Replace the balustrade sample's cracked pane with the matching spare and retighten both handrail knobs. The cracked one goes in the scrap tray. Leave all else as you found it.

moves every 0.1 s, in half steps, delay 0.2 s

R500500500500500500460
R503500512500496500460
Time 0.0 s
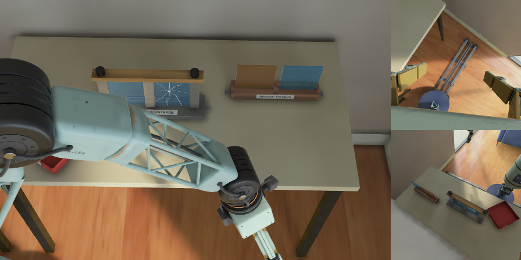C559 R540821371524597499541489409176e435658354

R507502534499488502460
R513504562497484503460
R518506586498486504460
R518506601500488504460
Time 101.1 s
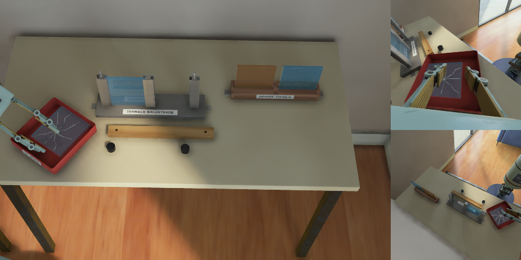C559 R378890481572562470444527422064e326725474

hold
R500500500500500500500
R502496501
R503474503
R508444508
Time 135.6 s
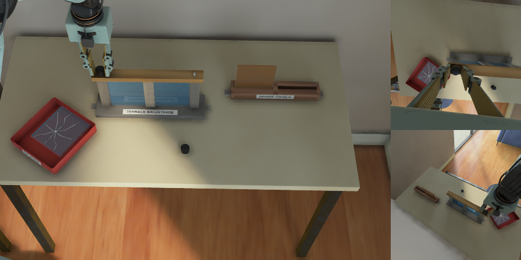C559 R426847521500600500600500497038e399681439

R500500500500420500500
R500500500500418500500
R500500500500418500500
R500500500500420500500
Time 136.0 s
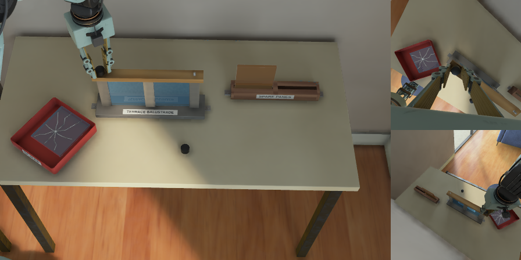C559 R426847521500600500584500554038e399681439

R500500500500420500500
R500500500500420500500
R500500500500420500500
R500500500500420500500
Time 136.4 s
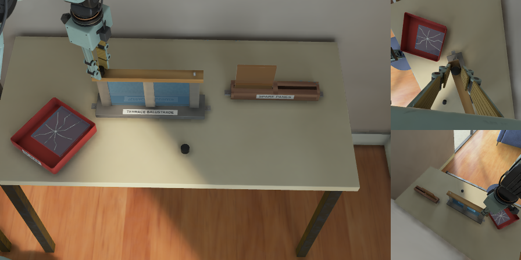C559 R426847521500600500537500593038e399681439

R500500500500418500500
R500500500500418500500
R500500500500420500500
R500500500500420500500
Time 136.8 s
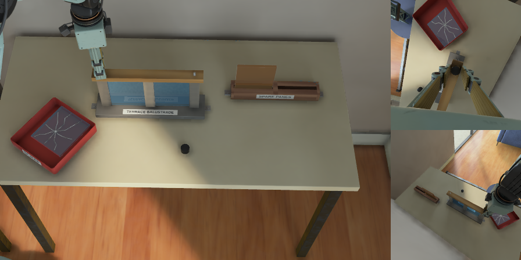C559 R426847521500600500476500597038e399681439

R500500500498420499500
R500500500498420499500
R500500500500420500500
R500500500500420500500
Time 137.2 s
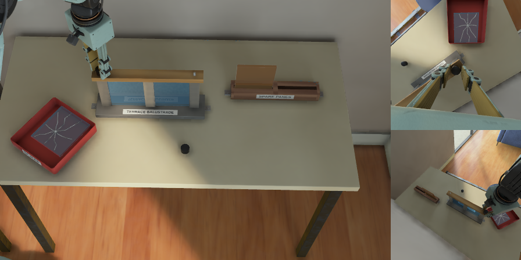C559 R426847521500600500424500565038e399681439

R500500500500418500500
R500500500500418500500
R500500500500420500500
R500500500500420500500
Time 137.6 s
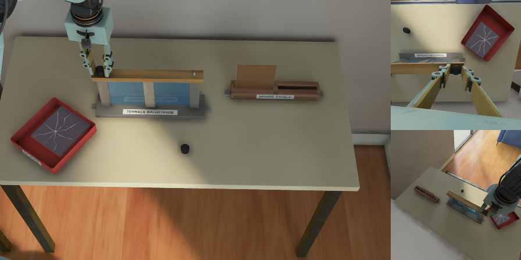C559 R426847521500600500400500508038e399681439

R500500500500420500500
R500500500500420500500
R500500500500420500500
R500500500500418500500
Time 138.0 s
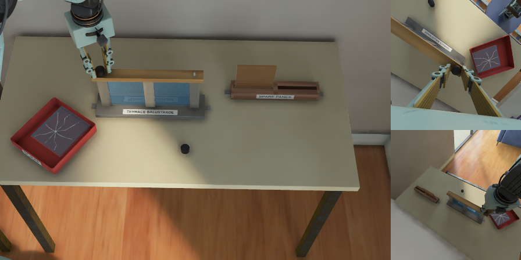C559 R426847521500600500414500449038e399681439

R500500500500418500500
R500500500500420500500
R500500500500420500500
R500500500500420500500
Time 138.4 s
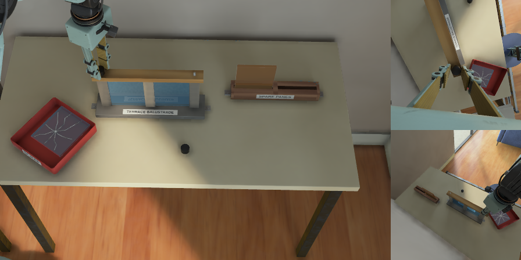C559 R426847521500600500460500408038e399681439

R500500500500420500500
R500500500500418500500
R500500500500420500500
R500500500500420500500
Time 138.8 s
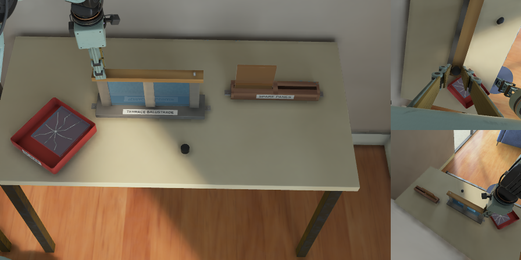C559 R426847521500600500520500402038e399681439

R500500500500420500500
R500500500500422500487
R500500500500450500500
R500500500500482500500
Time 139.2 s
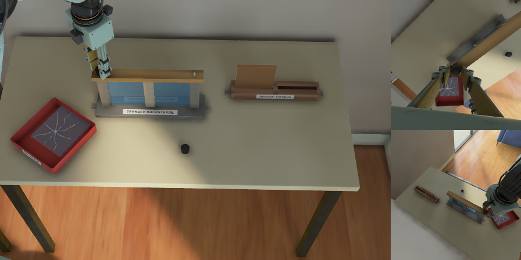C559 R426847521500600500573500432038e399681439

hold
hold
hold
R500500500500502500493
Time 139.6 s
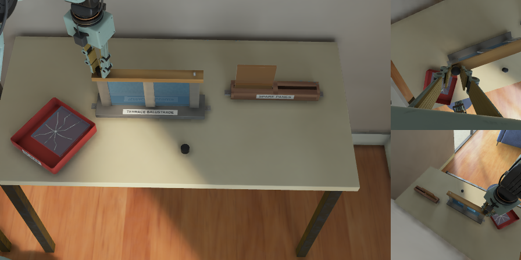C559 R426847521500600500587500451029e399681439

R500500500500502500504
R500500500500500500500
hold
hold
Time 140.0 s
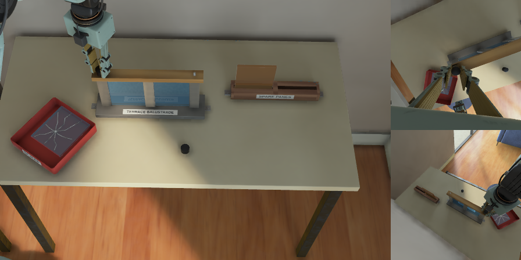C559 R426847521500600500587500450029e399681439

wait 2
R500500500500534500500
R500500500500568500500
R500500500500582500500
R500500500500582500500
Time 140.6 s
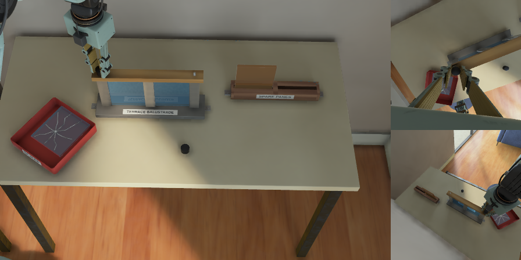C559 R426847521500600500581500442029e399681439

R500500500500580500500
R500500500500580500500
R500500500500580500500
R500500500500580500500
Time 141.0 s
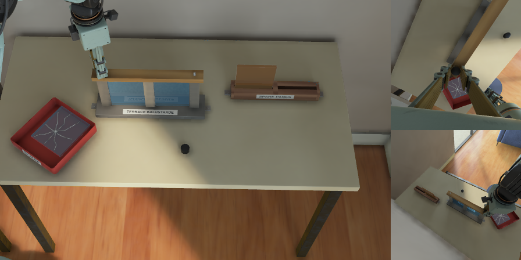C559 R426847521500600500532500405029e399681439

R499500502500582500500
R499500502500582500500
R499500502500580500500
R499500502500580500500
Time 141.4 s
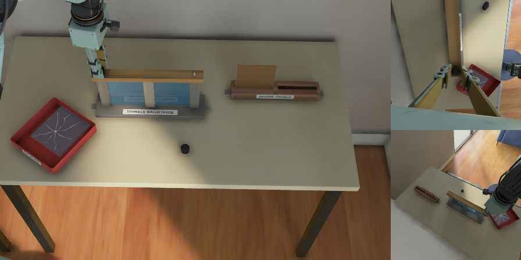C559 R426847521500600500471500404029e399681439

R499500502500580500500
R499500502500582500500
R499500502500582500500
R499500502500580500500
